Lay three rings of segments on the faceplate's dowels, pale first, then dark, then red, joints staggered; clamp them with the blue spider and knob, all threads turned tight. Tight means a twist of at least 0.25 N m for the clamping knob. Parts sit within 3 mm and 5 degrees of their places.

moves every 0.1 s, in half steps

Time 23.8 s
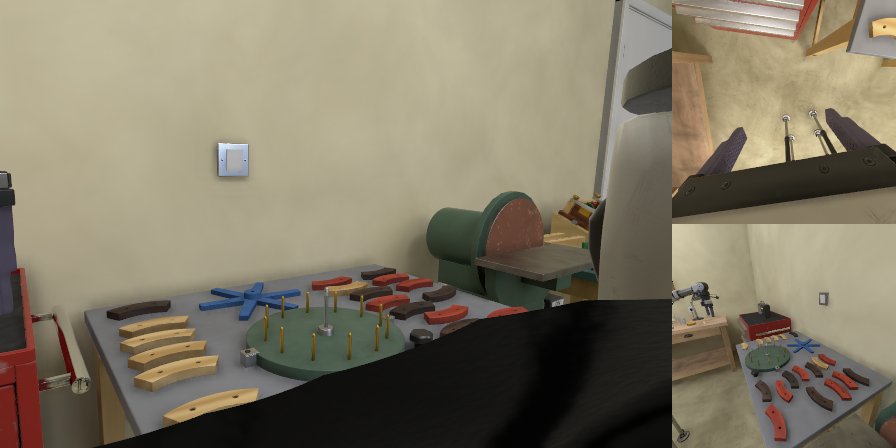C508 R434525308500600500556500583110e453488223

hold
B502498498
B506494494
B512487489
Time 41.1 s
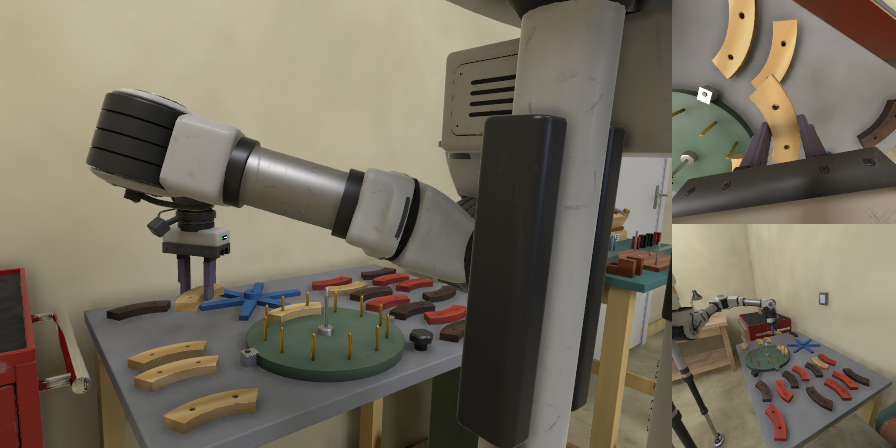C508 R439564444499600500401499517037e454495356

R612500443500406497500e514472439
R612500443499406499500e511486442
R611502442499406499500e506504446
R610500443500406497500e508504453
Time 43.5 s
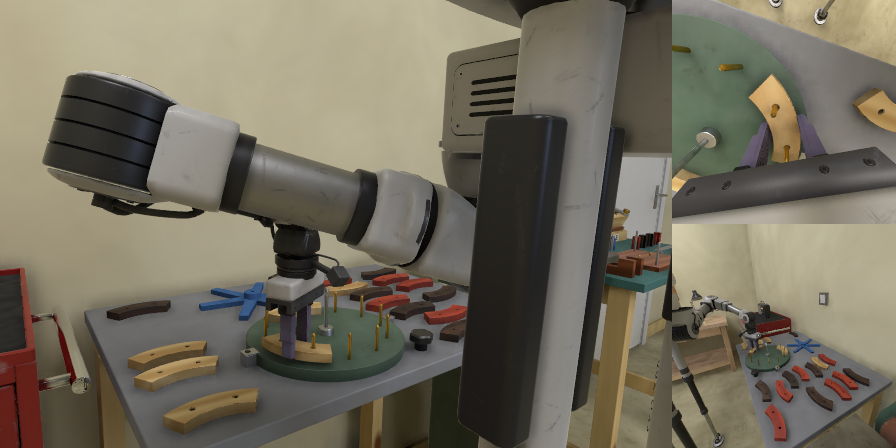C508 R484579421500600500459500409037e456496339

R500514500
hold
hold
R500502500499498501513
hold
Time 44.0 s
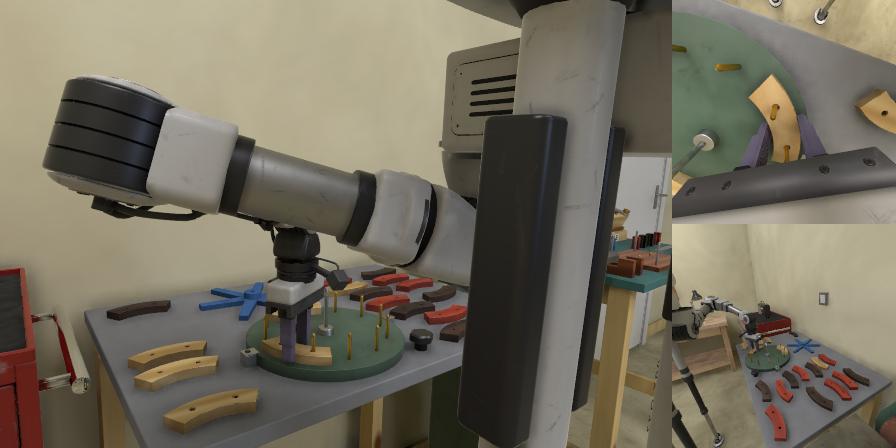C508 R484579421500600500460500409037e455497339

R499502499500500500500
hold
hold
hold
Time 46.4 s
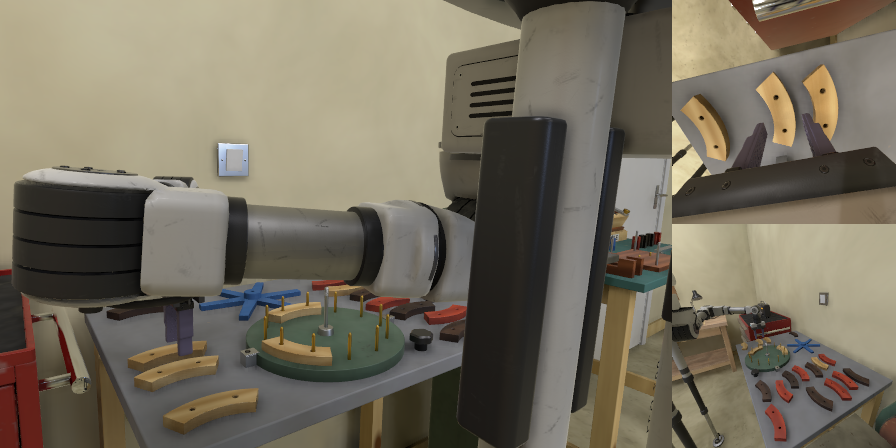C508 R439574414500600500440500580050e457513325

R499502499
hold
hold
R500512500
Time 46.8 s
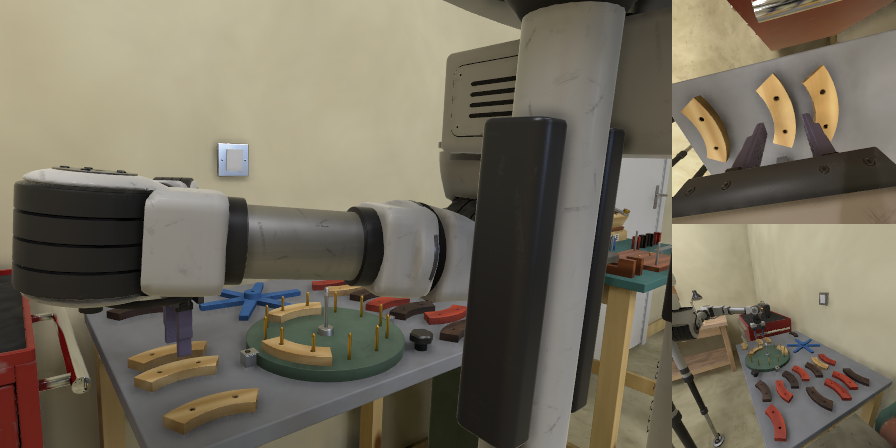C508 R439574413500600500440500580050e457513325

R501526499
R501538499
R500540500
R501536501
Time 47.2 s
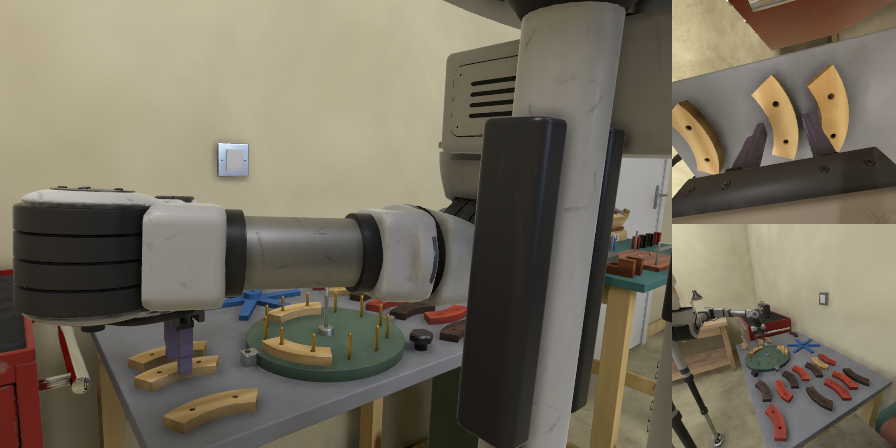C508 R439581413500600500440500580050e457516325

R500526500
hold
R500504500
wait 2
R500498500500500500460
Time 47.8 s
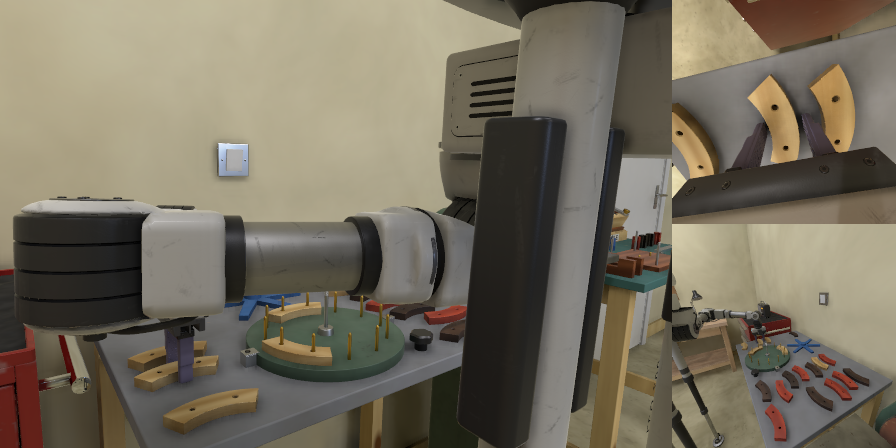C508 R439584413500600500440500580050e456518325

R500498500500500500460
R500500500500500500460
R500500500500500500460
R500500500500500500490
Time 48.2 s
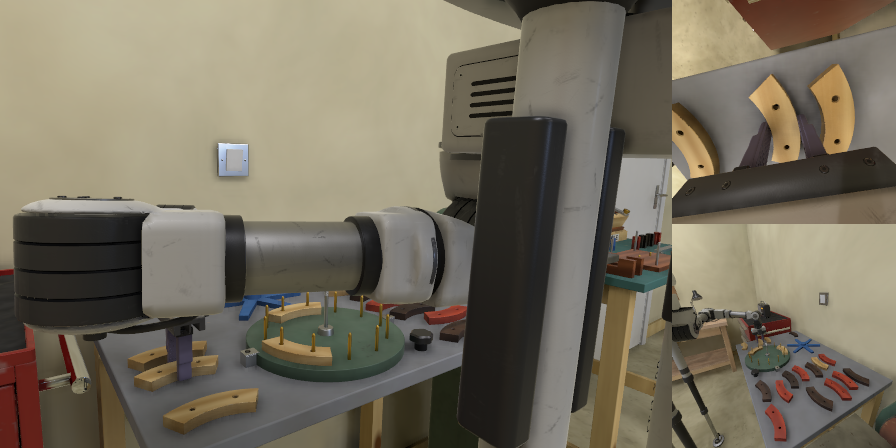C508 R439584413500600500440500580037e456518326

R500500500500500500490
R500498500500500500490
R501488501500498500500
R506472506500494500500
R518446519500482500500
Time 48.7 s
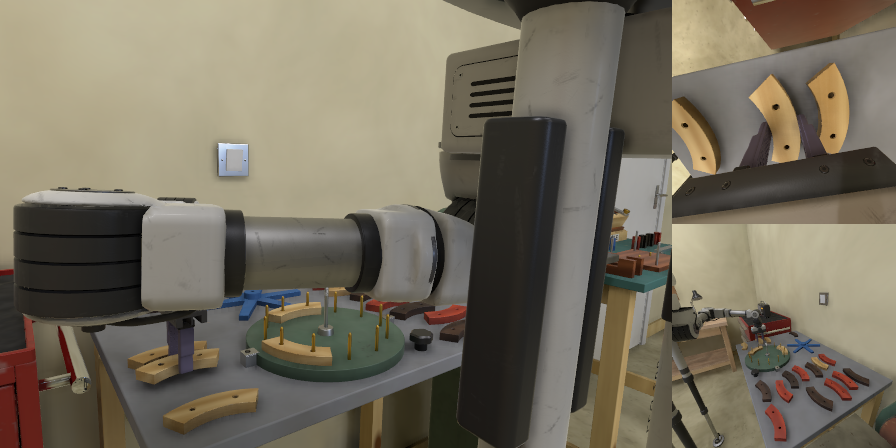C508 R440580414500600500437500578037e456516326

R532426536500468500500
R552424556500450500500
R567436572501432499500
R575460583501422499500
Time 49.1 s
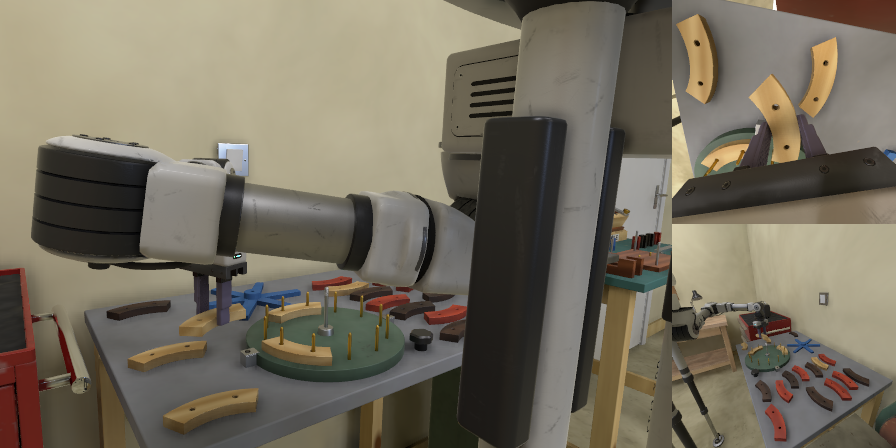C508 R451566427500600500411500546037e454507335

R578482586500418500500
R573496577500426500500e489486583
R560500564500438500500
R540502544501456499500
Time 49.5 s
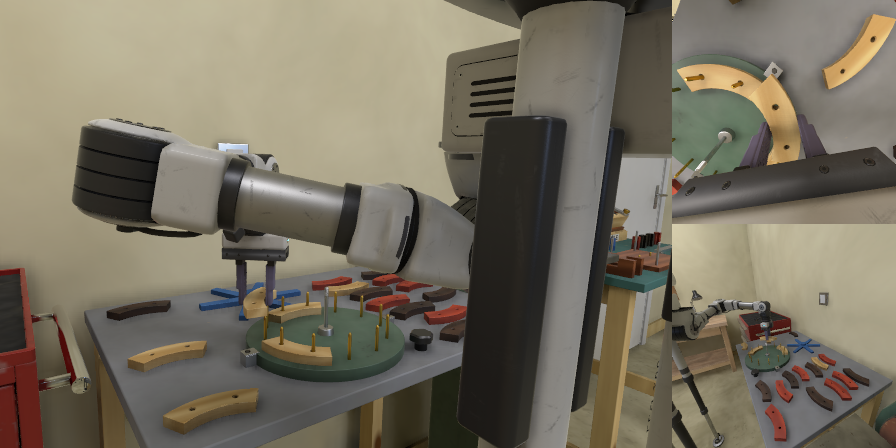C508 R466564442500600499400500499037e452503352

R524500527501472499500
R511500511
R504500504500496500500
R500500500
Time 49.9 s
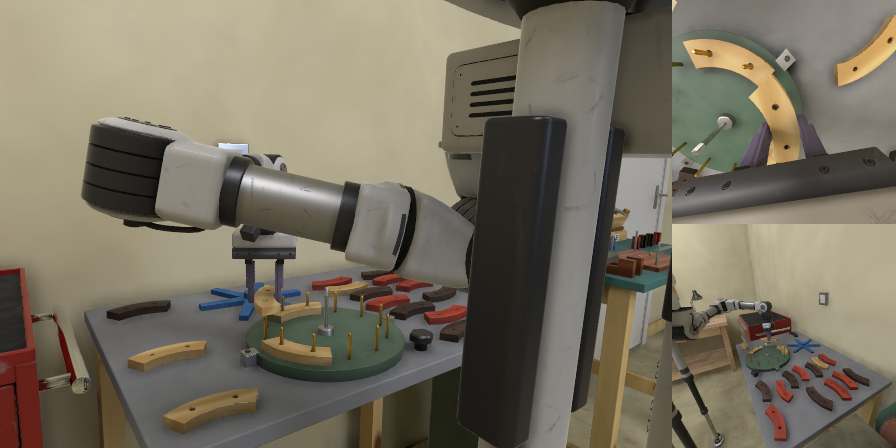C508 R468565444500600500401500490037e452502356

hold
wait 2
R500502500
R499506499
R499512499
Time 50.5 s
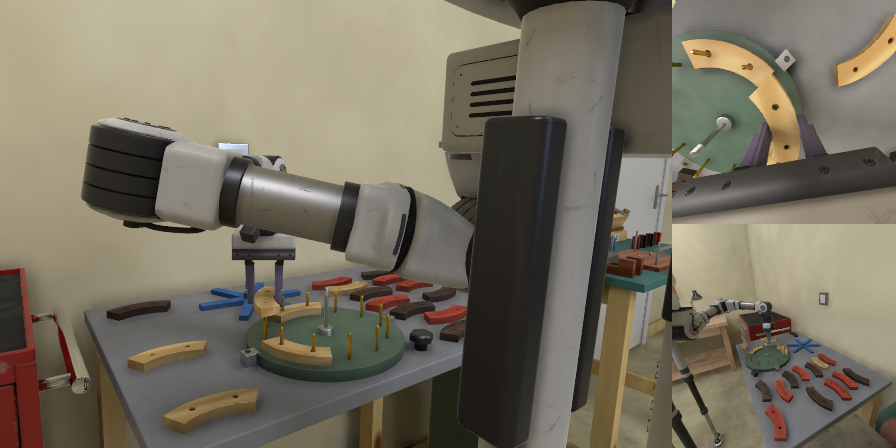C508 R468565444500600500401500490037e452503356

R500516500
R501518501
R500522500
R499528499
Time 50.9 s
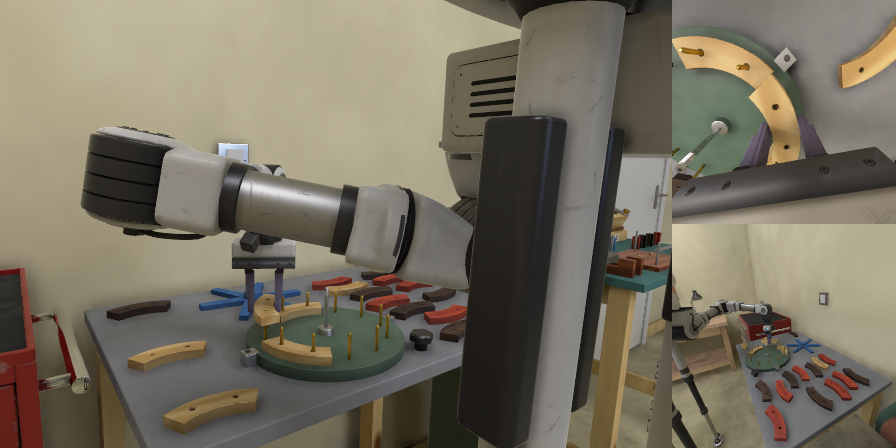C508 R468569444500600500401500490037e452504356

R497532500
R497534500
R499536499
R499532499
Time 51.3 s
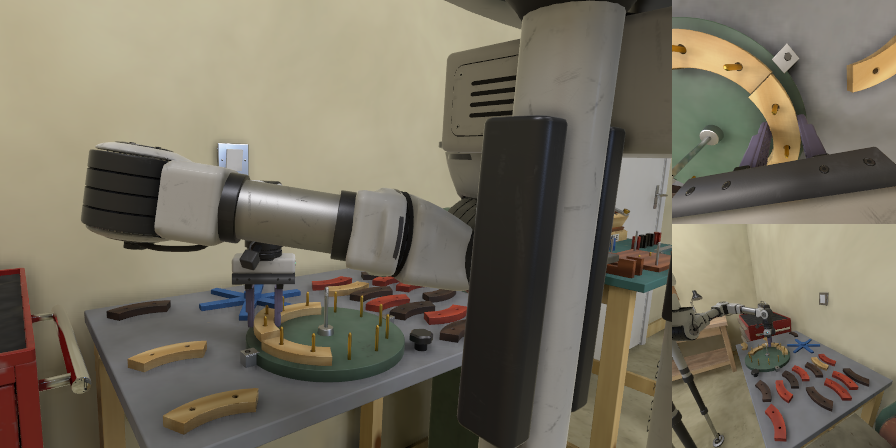C508 R468577444500600500401500489037e451508357

R499524499
R499514499
hold
hold
R497502500499500501513
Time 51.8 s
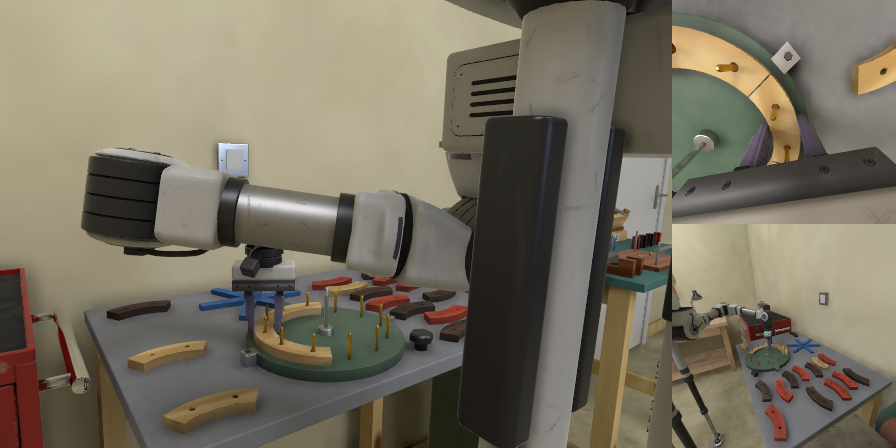C508 R468579444500600500401500490037e451509357

hold
hold
hold
hold
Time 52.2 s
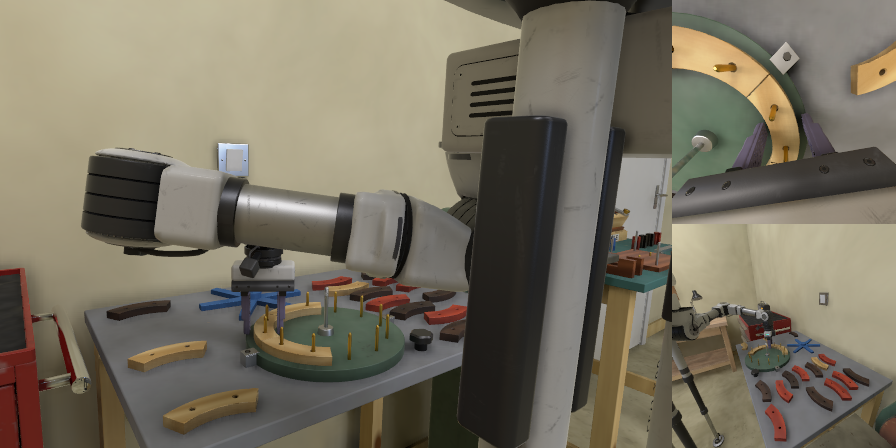C508 R467580444500600499401500489050e451509357

hold
R500492500
R500478500
R490458496500508500500
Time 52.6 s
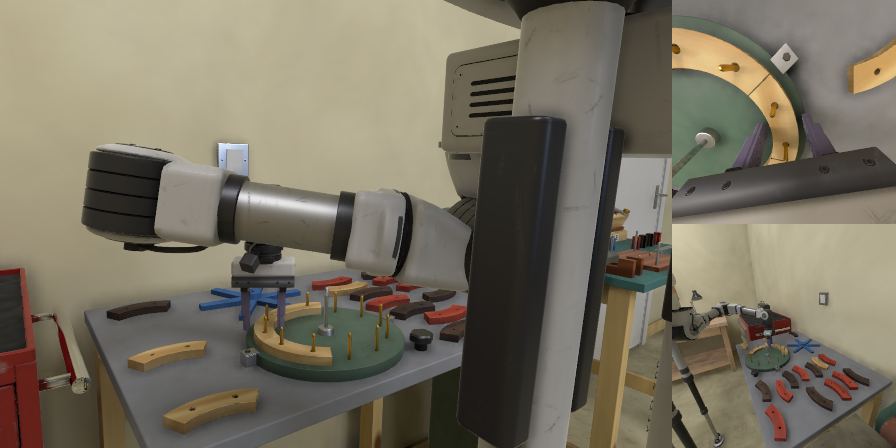C508 R467578444500600499401500489050e451508357

R475434488500520500500
R451430478500538500500
R427446468500556500500
R406472458500574500500
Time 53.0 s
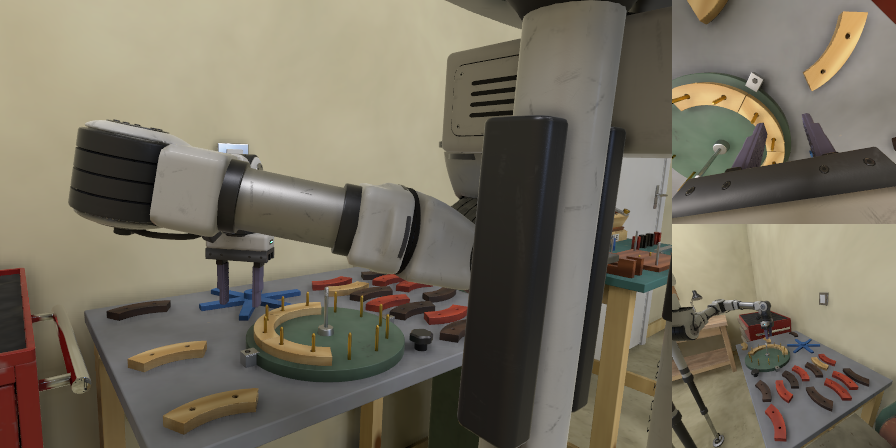C508 R455564439499600500403499522050e452503351

R392496452501586499500
R392522452500586500500
R404542459500576500500
R428548469499558501500
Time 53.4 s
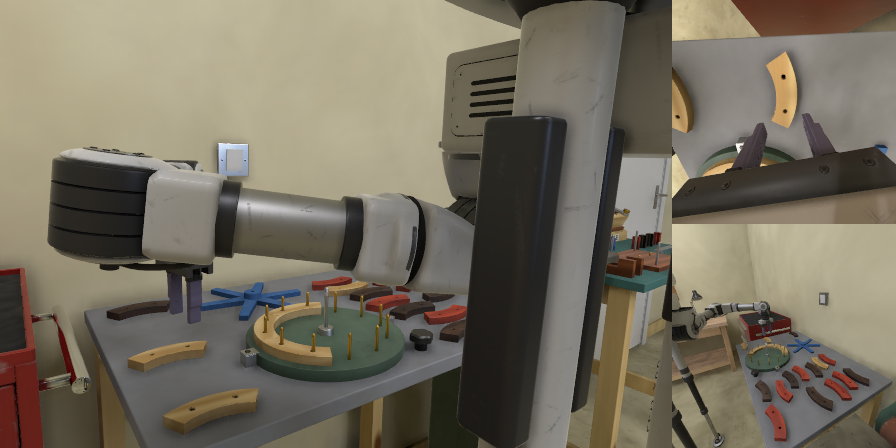C508 R436568431500600500427500568050e452509342

R454540478499538501500
R476524490500522500500
hold
R497502500
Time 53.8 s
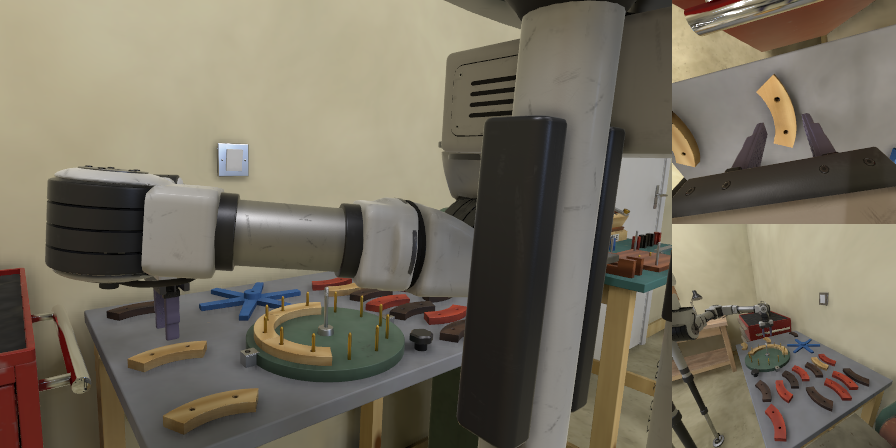C508 R429574428500600500441500581050e452513341

hold
hold
R504512501
R504526501
R504538501
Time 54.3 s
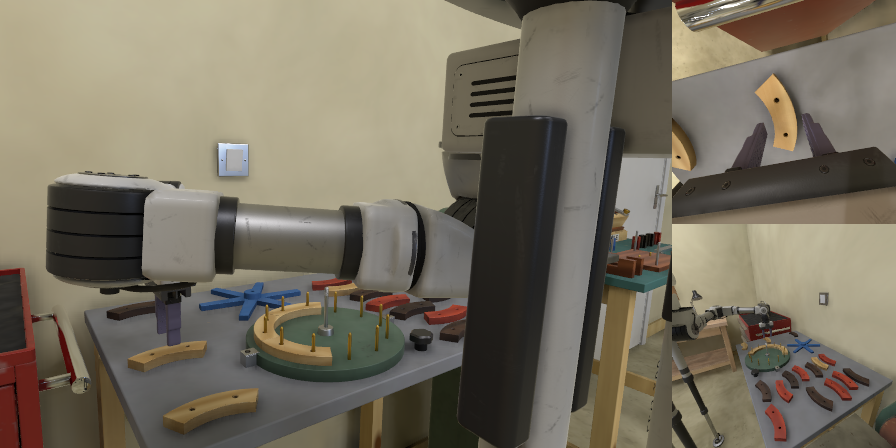C508 R430576428500600500441500581050e452514341

R501542501
R500536500
R500524500
R500512500
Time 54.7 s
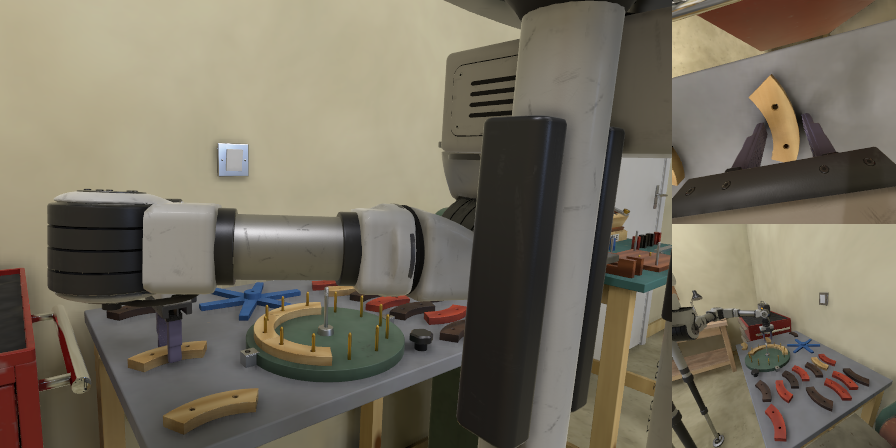C508 R430584428500600500441500581050e452518341

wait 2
R500500500
R500500500500500500460
R500500500500500500460
R500500500500500500460
R500500500500500500460
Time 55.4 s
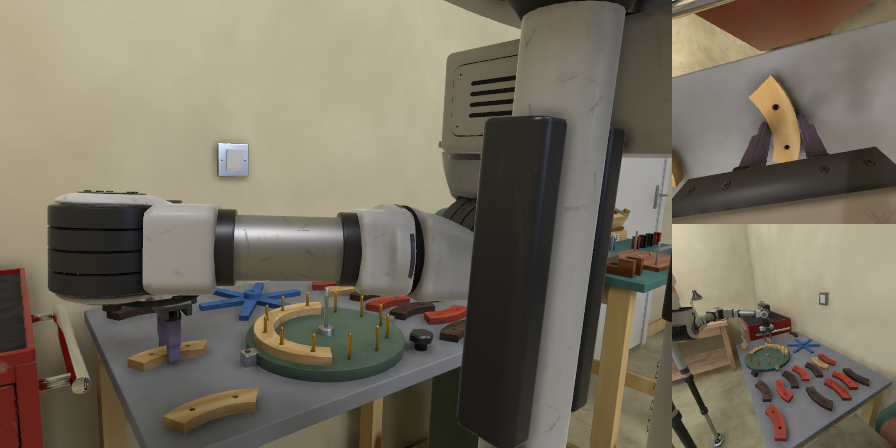C508 R430584428500600500441500581038e452518341

R500500500500500500490
R500500500500500500490
R500498500500500500490
R501488501
R506474503500502500500e500494500
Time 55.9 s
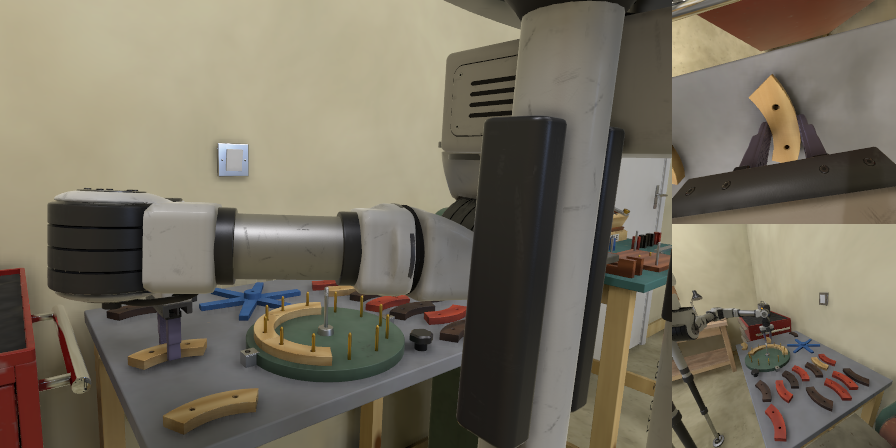C508 R430582428500600500441500581037e452517341

R518452510500510500500
R535432519500520500500
R558416533499532501500
R574412545499542501500
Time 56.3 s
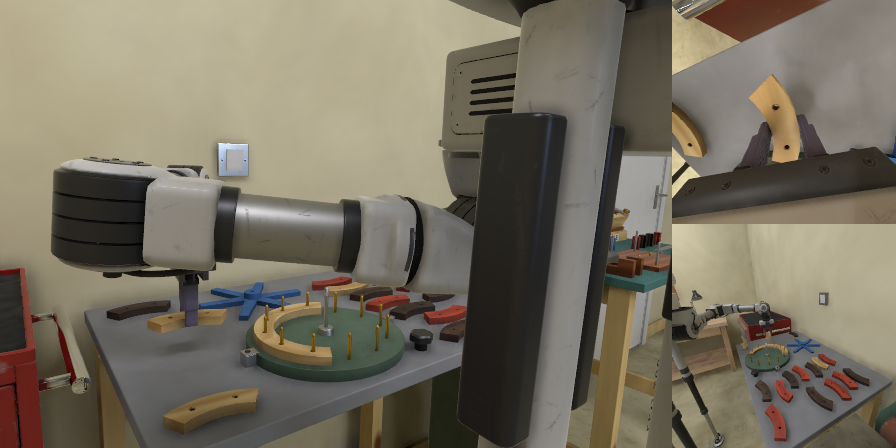C508 R439567433499600500456500590037e452511343

R590416555500550500500
R598428558501554499500
R602450559499556499500
R602472559499556499500
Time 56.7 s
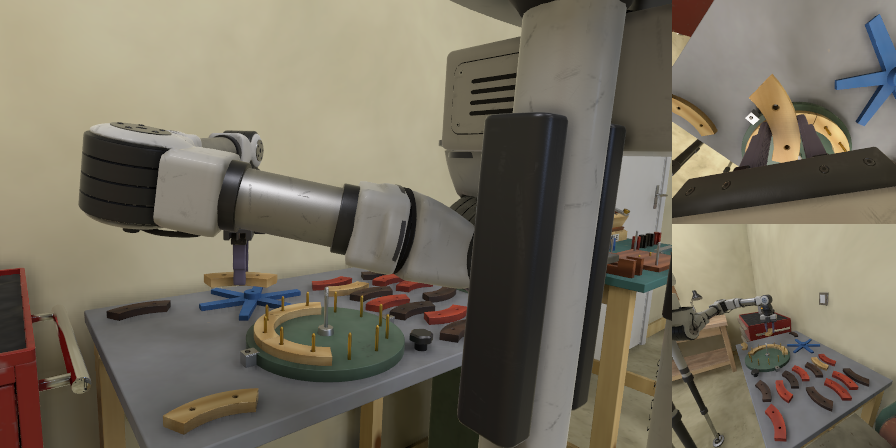C508 R460554445499600500495500600037e452504354

R601490561500556500500
R597498556501554499500
R584500549501548499500
R567500540500538500500
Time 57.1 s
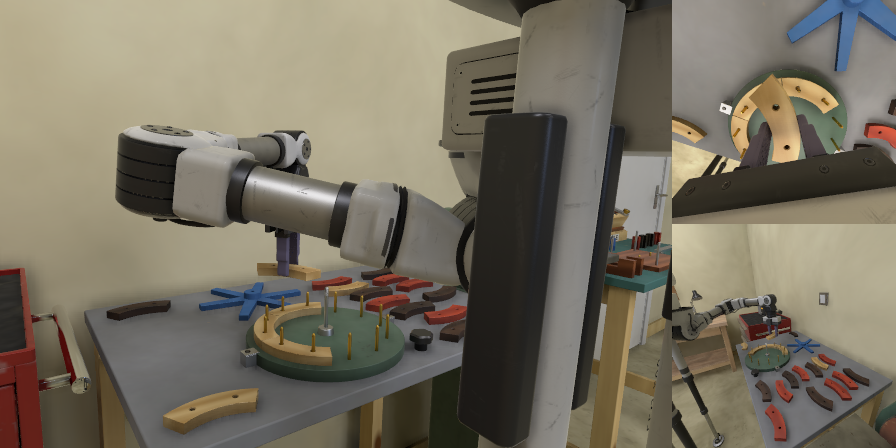C508 R477554455500600500528500596037e453503369

R546500527500526500500
R527500516500514500500
R513500507501506499500
hold
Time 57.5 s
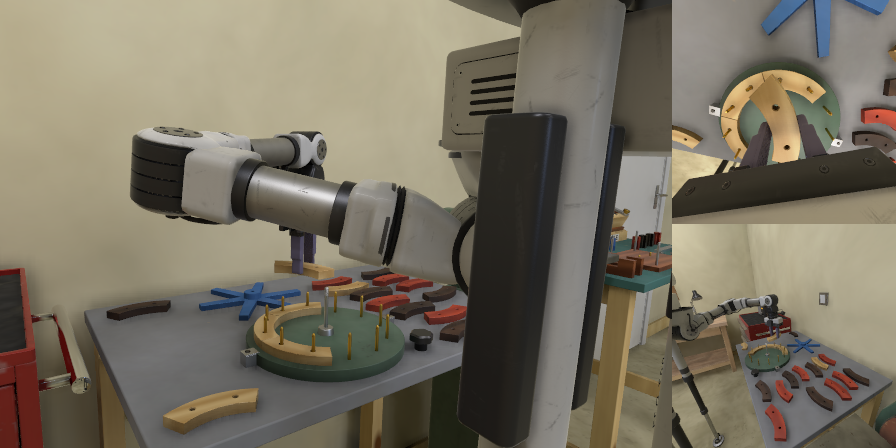C508 R484554460500600500541500591037e454503375

hold
hold
B500498500
B499492500
B498482500
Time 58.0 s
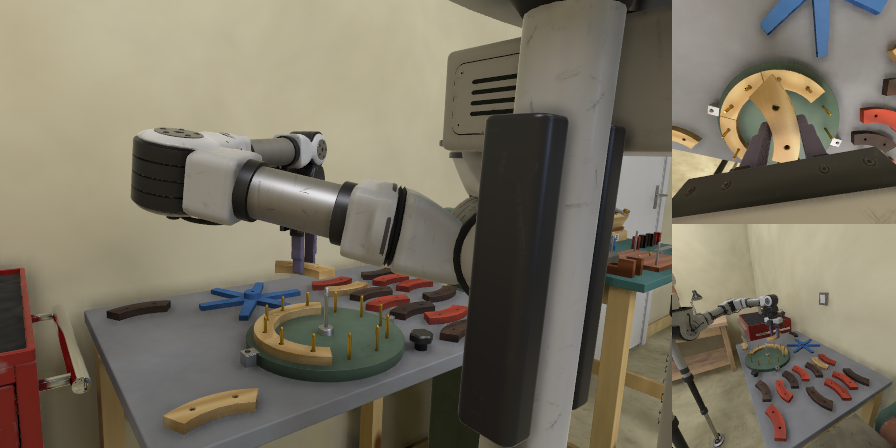C508 R485554460500600501541500591037e455503376

B497473500
B497467500
B496464500
B496464500
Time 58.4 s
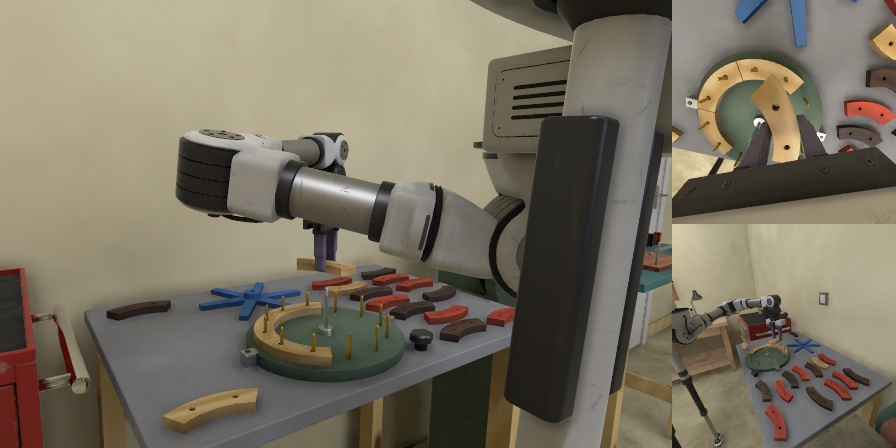C508 R495554466500600500541500591037e466503382

B497467500
B498473500
B498481500
B499490500
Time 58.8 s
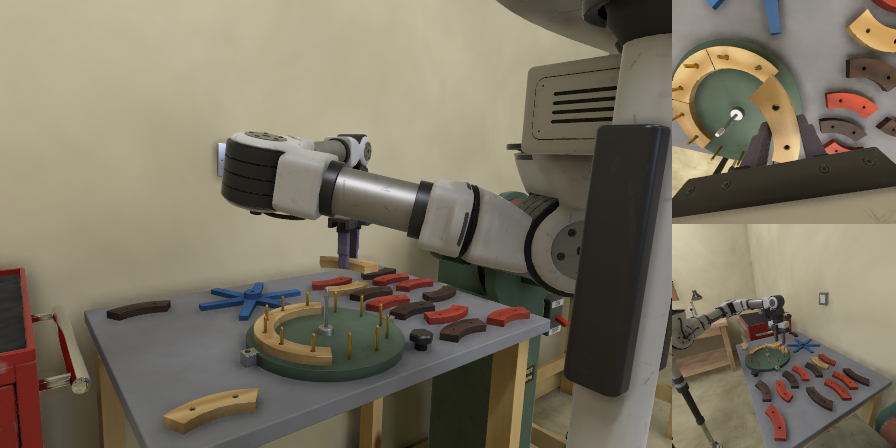C508 R507554473500600500541500591037e476503388

hold
hold
hold
hold
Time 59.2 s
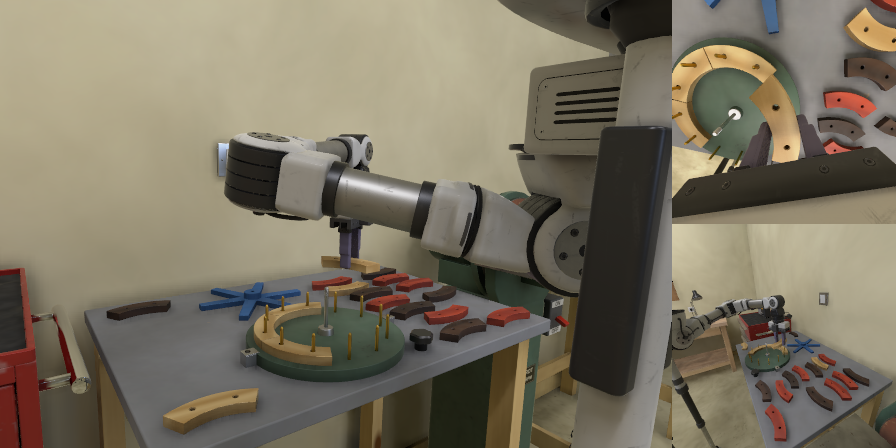C508 R507554473500600500541500591037e477503389

hold
hold
R500502500
R500510500
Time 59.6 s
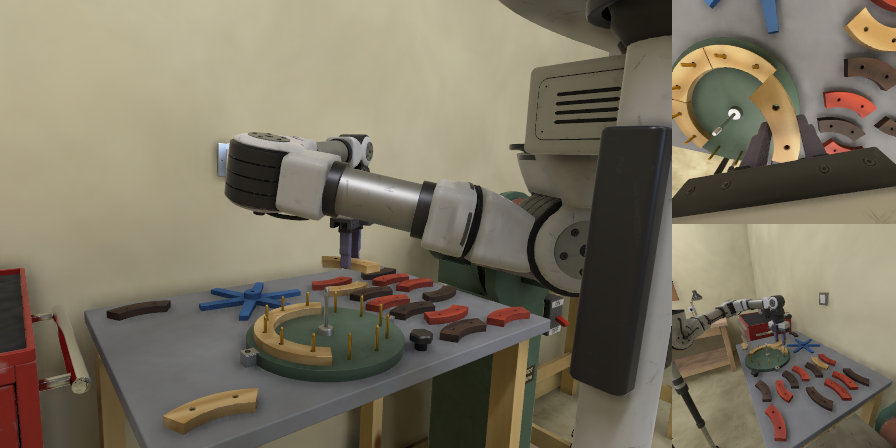C508 R508554473500600500541500591037e477503389

R501520501
R501534501
R500544500
R501544499
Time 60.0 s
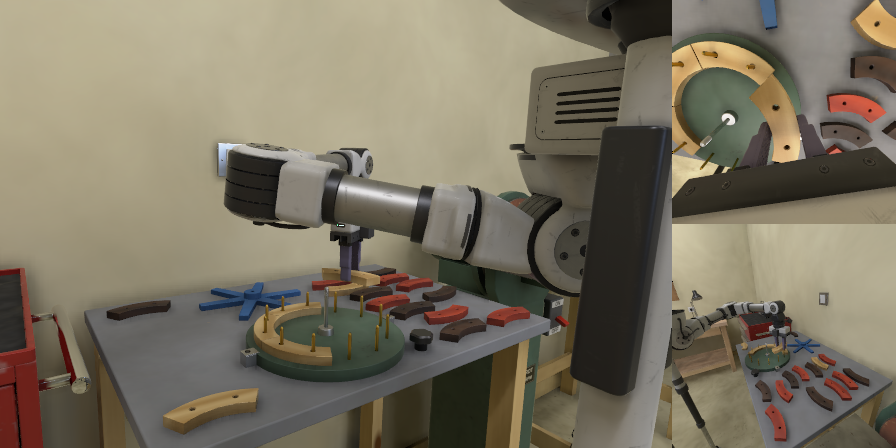C508 R508560473500600500541500591037e476507389

R501536499
R500528500499500499500
R500520500
R500518500
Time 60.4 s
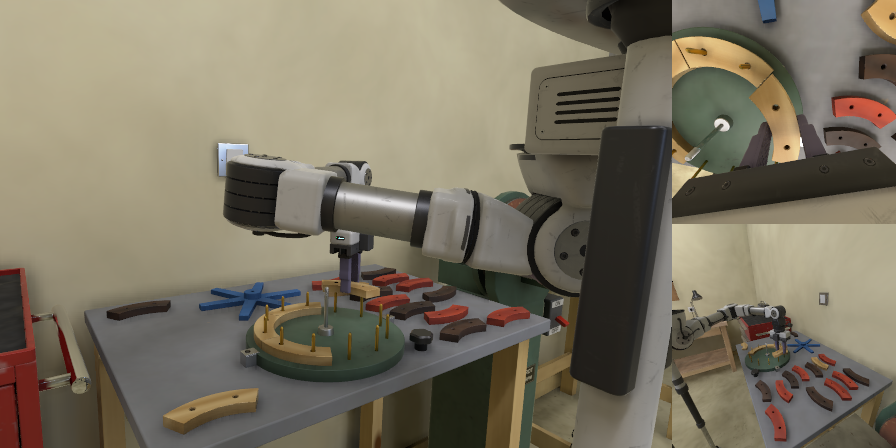C508 R508567473501600500541500591037e476510389

R500522500
R501528501
R501532501
R501534501
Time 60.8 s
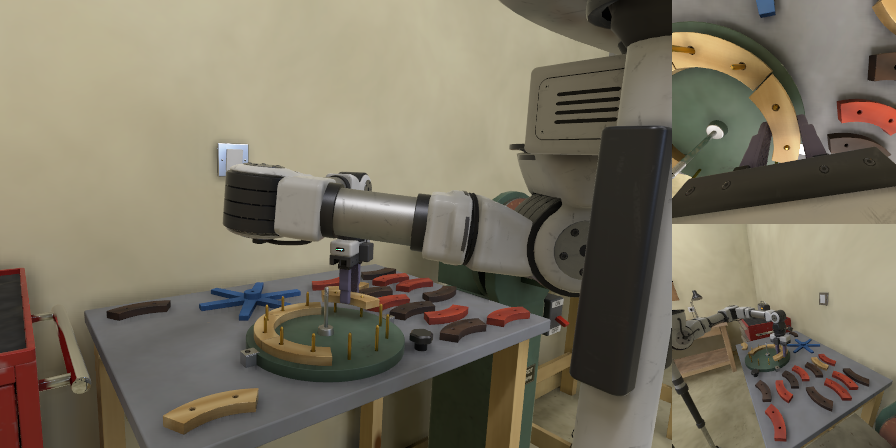C508 R508573473500600500541500591037e476513389

R501534501
R501530501
R501524501
R501514501
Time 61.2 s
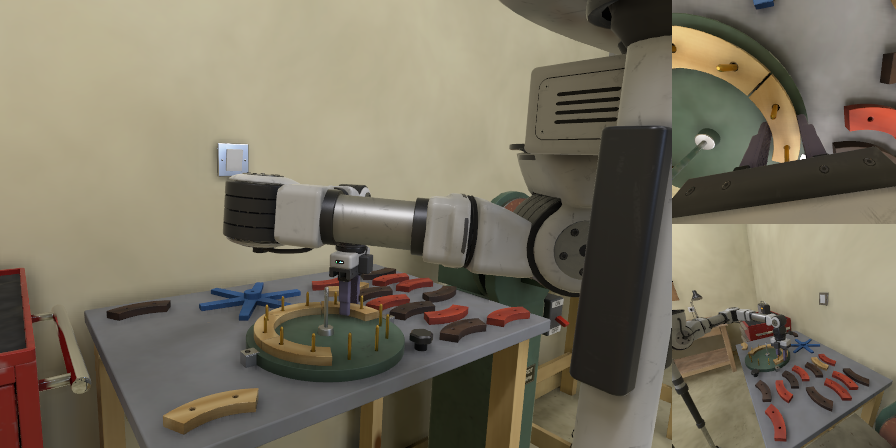C508 R508579473500600499541500591037e476516390

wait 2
R501502501500498500510
R501502501500498500509
R501502501503500500500
hold
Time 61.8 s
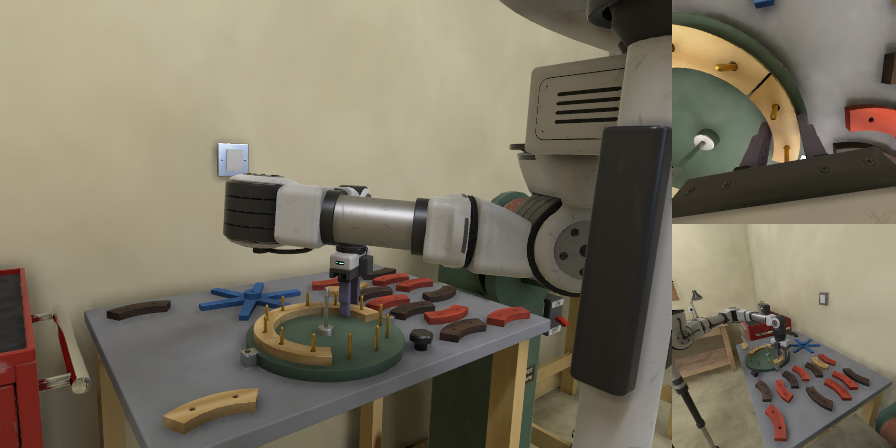C508 R508579473500600500541500591044e476516390

hold
hold
R499492499
R499480501
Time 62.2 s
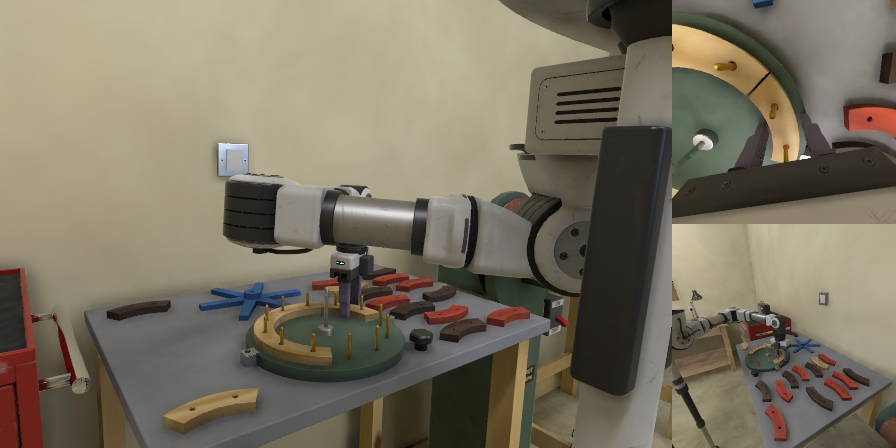C508 R508579473500600500541500591046e476516389

R498468510500494500500
R500458525500486500500
R498464547500476500500
R498480572500464500500
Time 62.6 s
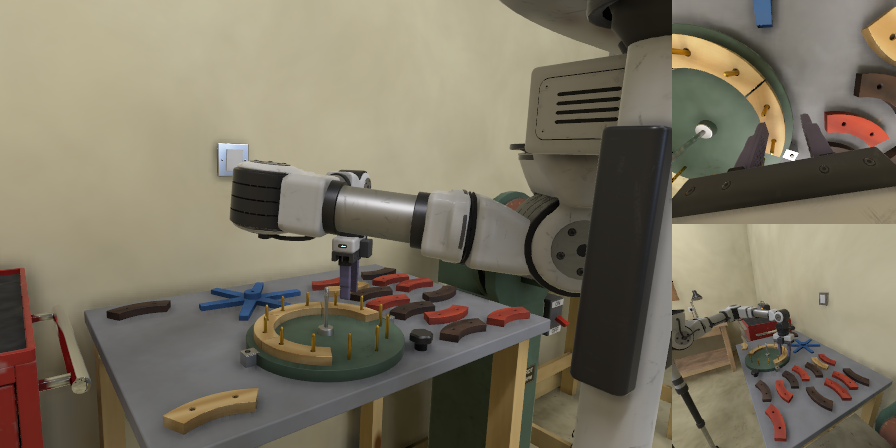C508 R508571480500600500528500596046e477512394

R497494595500452500500
R496500613500444500500
R496500622500440500500
R496500624501438501500
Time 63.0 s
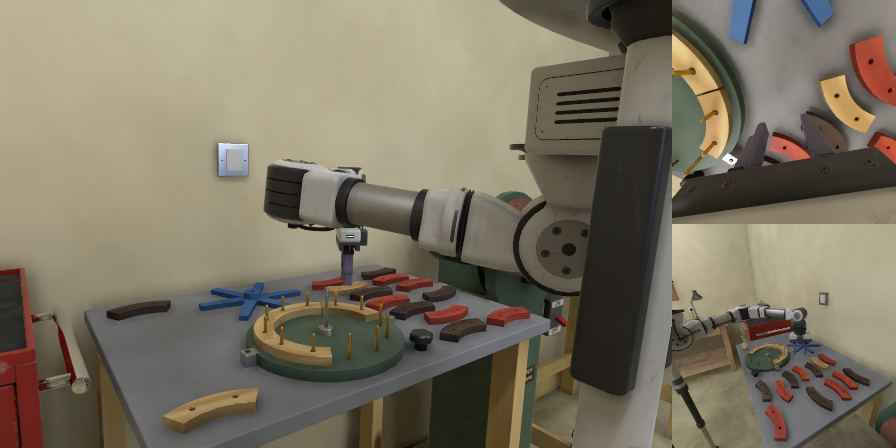C508 R507570504501600500487501599046e485511414

R497502615501442501500
R497506598501450501500
R496512573501462501500
R497518548501474501500
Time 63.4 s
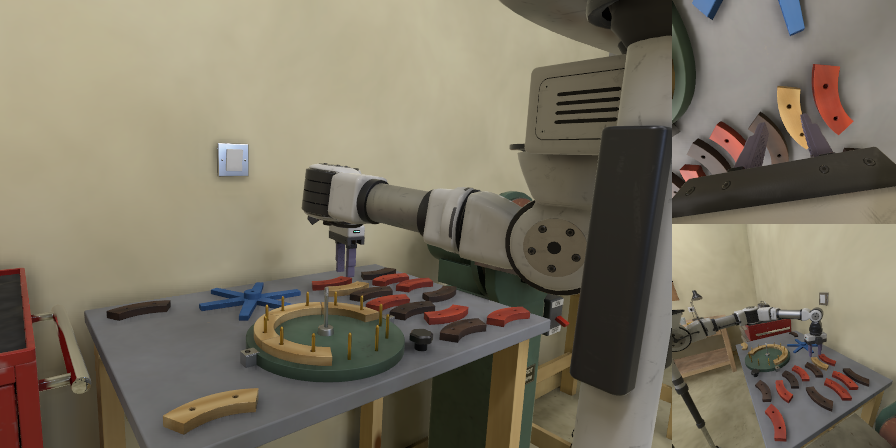C508 R507572523500600500456500590046e498513432

R497516525501486501500
R498508510
hold
hold
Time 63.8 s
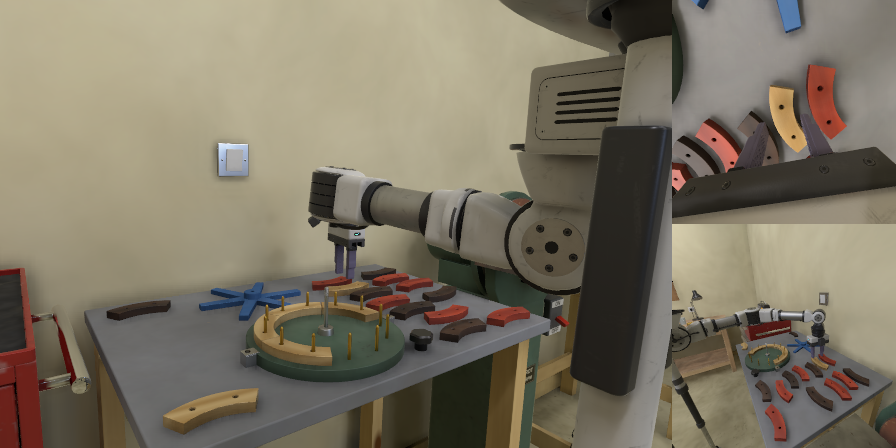C508 R506573525500600500452500588046e500514435

hold
R500514500
R500528497500502500500
R500540497
